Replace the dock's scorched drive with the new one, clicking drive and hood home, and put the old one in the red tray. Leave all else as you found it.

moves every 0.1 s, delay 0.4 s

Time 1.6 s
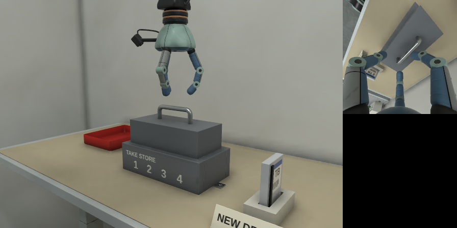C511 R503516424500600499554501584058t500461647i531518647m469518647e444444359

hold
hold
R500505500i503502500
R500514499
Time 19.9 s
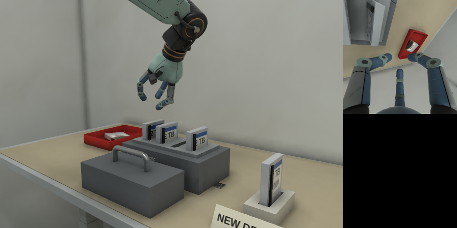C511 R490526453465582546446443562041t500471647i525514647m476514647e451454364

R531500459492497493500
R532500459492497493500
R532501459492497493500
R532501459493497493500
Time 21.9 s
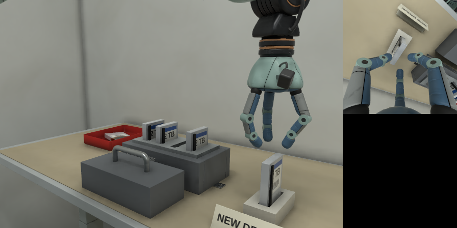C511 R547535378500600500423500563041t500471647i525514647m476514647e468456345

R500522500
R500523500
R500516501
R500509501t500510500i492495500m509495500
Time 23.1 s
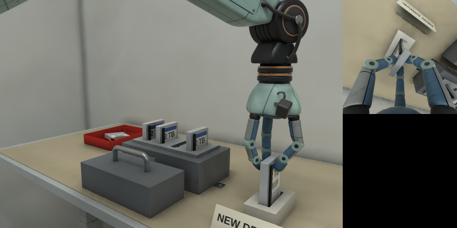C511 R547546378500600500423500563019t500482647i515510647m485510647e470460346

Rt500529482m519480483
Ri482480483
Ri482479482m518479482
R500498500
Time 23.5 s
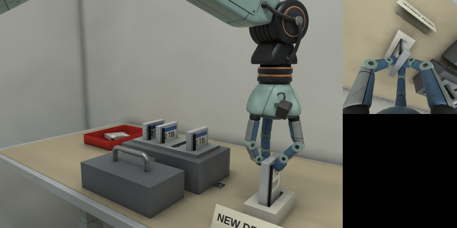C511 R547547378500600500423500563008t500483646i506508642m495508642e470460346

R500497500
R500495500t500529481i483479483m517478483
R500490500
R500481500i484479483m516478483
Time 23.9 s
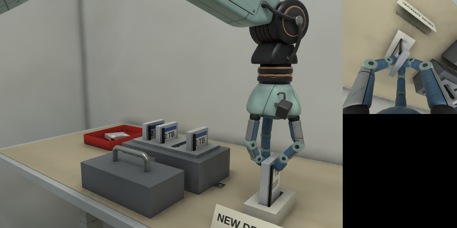C511 R547547378500600500423500563008t500483646i506508642m495508643e470460346

R500475500
R500476499t500530480i485479484m515478484
R500481500
R500490500i486478485m513478484
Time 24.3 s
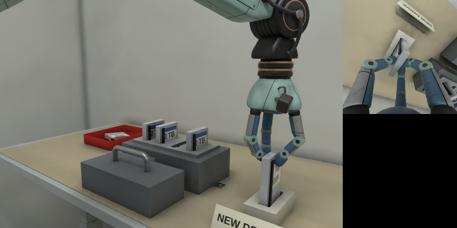C511 R547543378500600500423500563008t500483646i506507643m495507643e469459346

hold
R500500500t500531479i487478485m512477485
hold
R499498502i488478486
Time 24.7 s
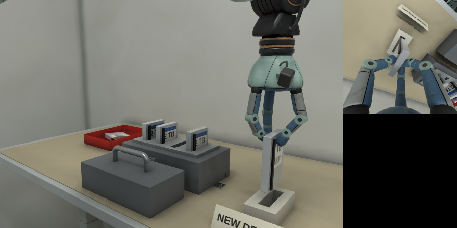C511 R547534378500600500423500563008t500482646i506507643m495507643e468456345

R495493505i489478486m511477486
R489486512
R482478520
R477471527i490478487m509477487
R473468530
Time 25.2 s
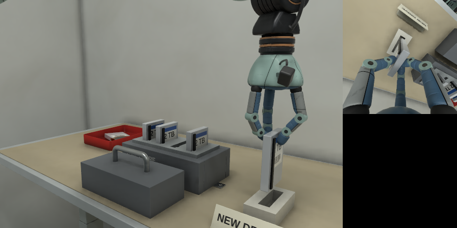C511 R547534378500600500423500563008t500482646i506507643m495507643e468456345

R472468532500501500500t500532478i491477487m508476487
R471471534
R469478536t500533478i492477488m508477488
R467487538
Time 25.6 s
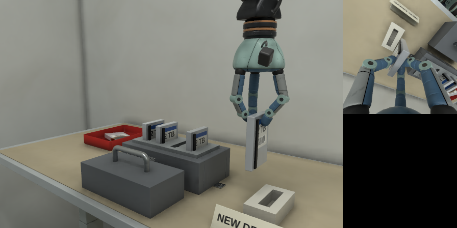C511 R540525387500600500423500563008t500482646i506506643m495506643e462452348

R465494540
R465498540
R467502537500501501500
R473509531
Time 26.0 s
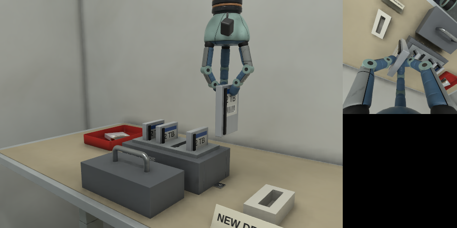C511 R527513402501600500423501564008t500482646i506506643m494506643e455447352

R480516523
R489524512
R496525505501500500500
R499520501t500533477i492477488
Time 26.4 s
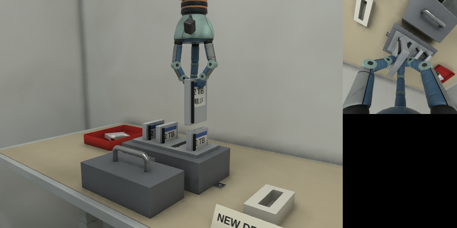C511 R512512419500600499424500564008t500482646i506506643m494506643e448447359

R499512500
hold
hold
hold
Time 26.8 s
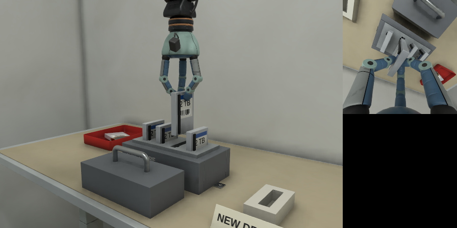C511 R506521425500600499424500565008t500482646i506506643m494506643e447449362

hold
R500502500
R499504500500501501500t500534476i493477488m507477488
R499505500
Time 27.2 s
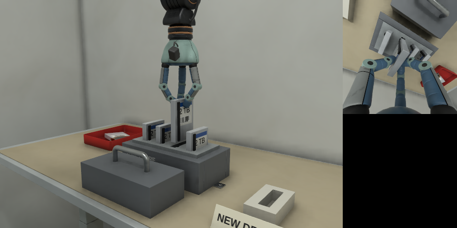C511 R506524425500600500424500565008t500482646i506506643m494506643e447449362

R500504500
R500504500
R500504500
R500505500
R500505500
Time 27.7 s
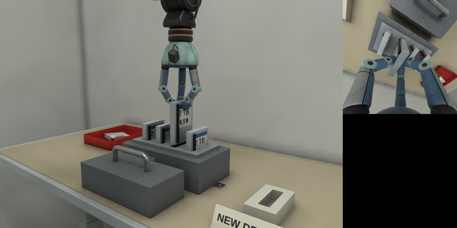C511 R506526425499600500424499565008t500482646i506506643m494506643e447449363

R500504500
hold
hold
hold
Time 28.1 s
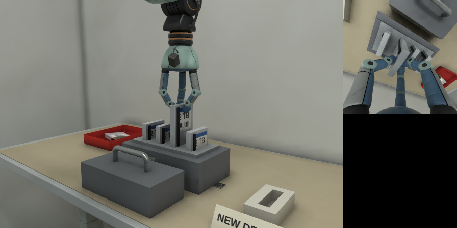C511 R506528425499600500424499565008t500482646i506506643m494506643e448449363

R500506500
R500514500
R500522500
R500525500
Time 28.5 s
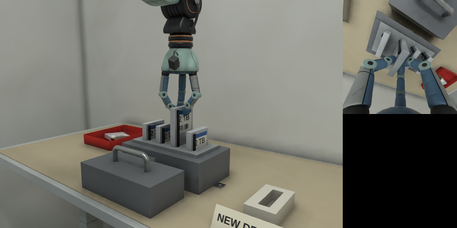C511 R506529425499600500424499565008t500482646i506506643m494506643e448450363

R499523499
R500516500
R500510500
R500506500
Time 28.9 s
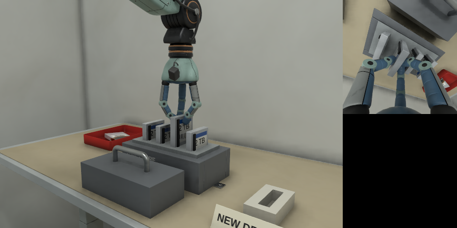C511 R506537425499600500424499565008t500482646i506506643m494506643e448451364

hold
hold
R500502500
R500500500
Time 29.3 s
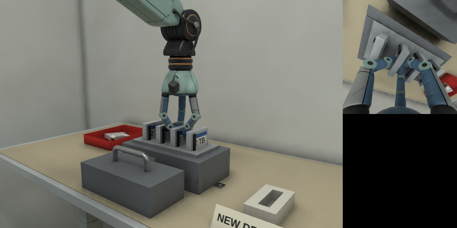C511 R506542425499600500424499565008t500482646i506506643m494506643e449453365

R500499500
R500498500
hold
hold
R500499500t500519490i495489495m504488495
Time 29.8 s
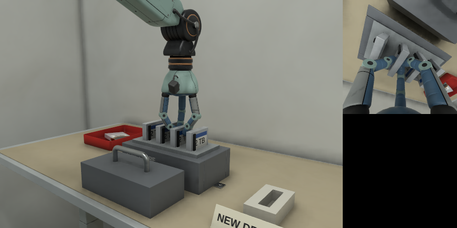C511 R506542425499600500424499565008t500482646i506506643m494506643e449453365

R500500500t500499500i499500500m501500500
Rt500498500i502501500m498501500
R500500500t500496500i504502500m496502500
R500498500t500493500i510505501m488505501
R500495500t500492500i514506502m484506502
R499488499t500497500i511504502m488504502
R498481498500502500500t500497500i510504502m490504502
R495479495500508500500t500494500i510505501m491505501
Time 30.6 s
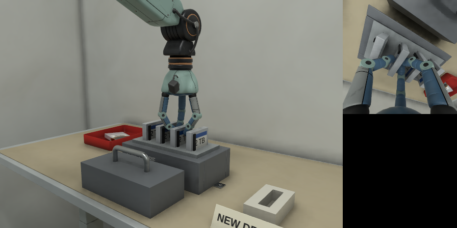C511 R506542425499600500424499565015t500477646i509508643m492508643e449453365

R491481491500514500500i508504501
R486487487500521500500
R483493484500527500500
R481496482499529500500m499500500
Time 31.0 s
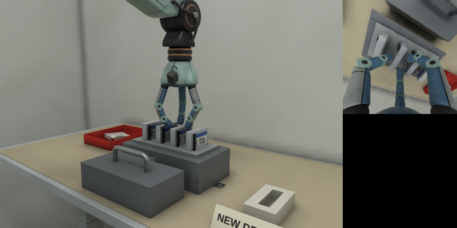C511 R505537425499600500425499566037t500472646i522513646m478513646e448451364

R480497481499530500500
R480499482500530500500
R481500482500530500500
R481502482499530500500
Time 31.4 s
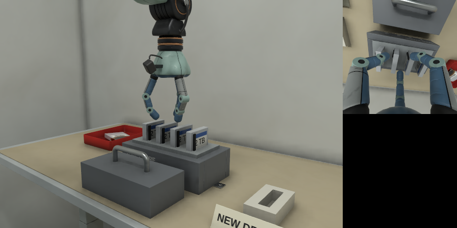C511 R499531419499600501454499589052t500466646i529517647m471517646e443443358

R481504482499529500500
R481506482500530500500
R482507483500529500500
R483507484500528501500
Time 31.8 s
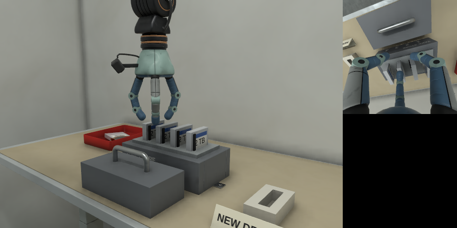C511 R490531411500600501498499600052t500466646i529517647m471517646e436435352

R485506485500525501500
R489505489500518500500
R493503493499511500500
R496502497499506500500
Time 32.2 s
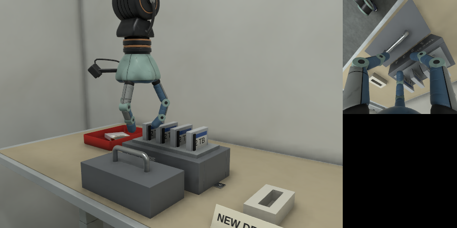C511 R482533403500600500541500591052t500466646i529517647m471517646e431430346

hold
hold
hold
R501508500
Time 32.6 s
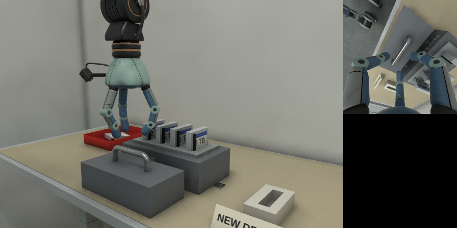C511 R478535399500600500562500578052t500466646i529517647m471517646e428427343

R501518500
R501527500
R500531500
R500524501
R500515501t500506500i495497500m504497500
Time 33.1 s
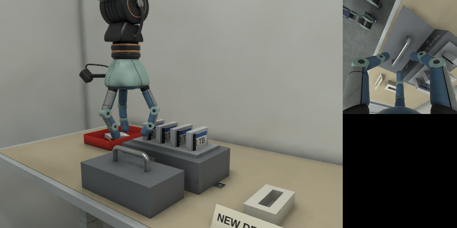C511 R478537399500600500563500578052t500466646i529517647m471517646e429427343

R500508500t500512500i490494500m509494500
R500504500t500512500i490494500m510494500
Rt500512500i489494500m510495500
Rt500512500i489494500m510495500
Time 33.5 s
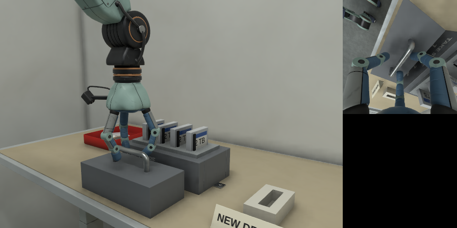C511 R478548399500600500563500578052t500466646i529517647m471517646e432431348

Rt500508500i490494500m510494500
Rt500505500i495497500m504498500
Rt500503500i497498499m504497500
Rt500505498i493496496m506496497
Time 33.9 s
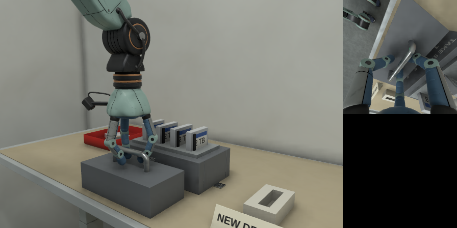C511 R478551399500600500563500578028t500479647i519511647m480511646e433432349

Rt500501500i499499500m502499500
hold
R500499499t500503501i498499501m502499501
R500497499t500504500i496498500m504498500
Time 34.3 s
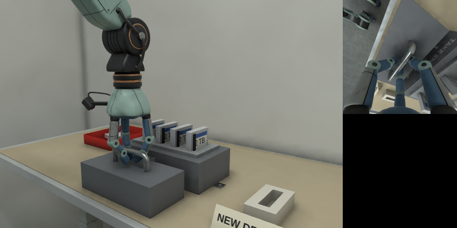C511 R478551399500600500563500578009t500488647i511506647m488507647e433432349

R500492500t500505500i495497500m504497500
R500481500t500501500m505497500
R500469500t500511494i487492491m513492491
R500460500t500522486i474484478m525485479
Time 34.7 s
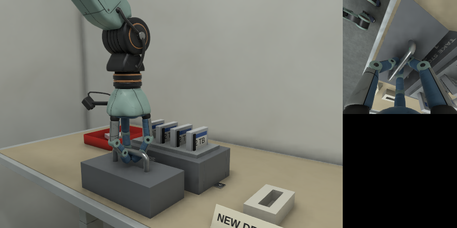C511 R478550399500600500563500578003t500492647i508505647m491505647e433432349

R501457500t500529478i467480466m533481467
R500465500t500528479i468481468m532482469
R500476500i468481468m532481469
R500488500
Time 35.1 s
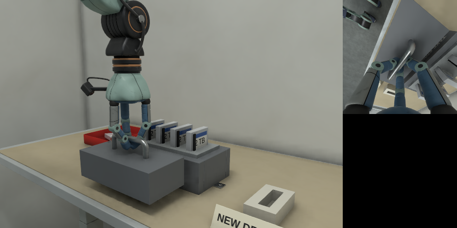C511 R478540399500600500563500578000t500493647i506504647m494504647e431429346

hold
hold
hold
R502492503
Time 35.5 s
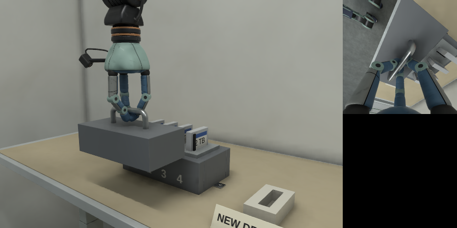C511 R478527399500600500563500578000t500494646i505503646m495503646e426425340

R506484507
R512476514
R518472521
R525477530500501500500
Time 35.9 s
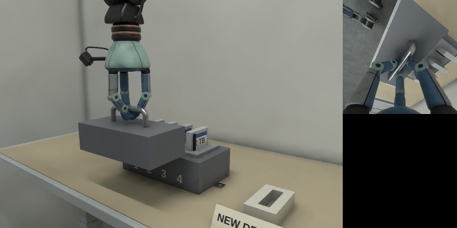C511 R478526399500600500563500578000t500494646i505503646m495503646e426425340

R530487537
R534495541
R534501541
R528508535
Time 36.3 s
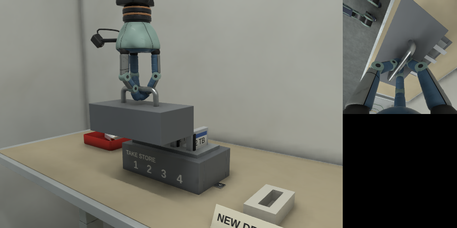C511 R484516406500600500563500578000t500494646i505503646m495503646e428427343

R520515526
R511521514
R504525505
R501521500
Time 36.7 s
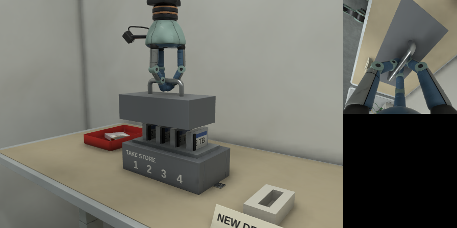C511 R498515423499600499563501577000t500494646i505503646m495503646e440440357

R500513499
R499506500
hold
R500499500
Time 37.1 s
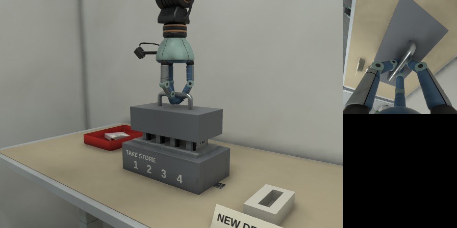C511 R502524429500600499563501577000t500494646i505503646m495503646e446449364

hold
hold
R499502499
R499505499
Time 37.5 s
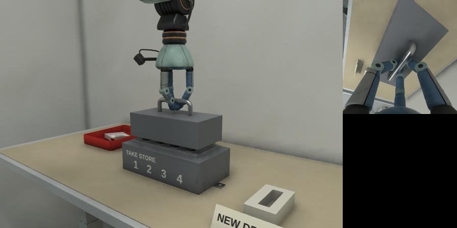C511 R502527429500600500563500577000t500494646i505503646m495503646e446449364

R499505499
R500504500
R500504500
R500505500
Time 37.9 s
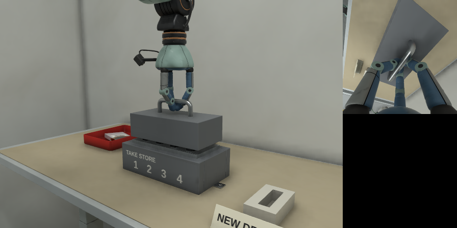C511 R502528429500600500563500577000t500494646i505503646m495503646e446449364

R500505500
R500506500
R500508500
R500510499
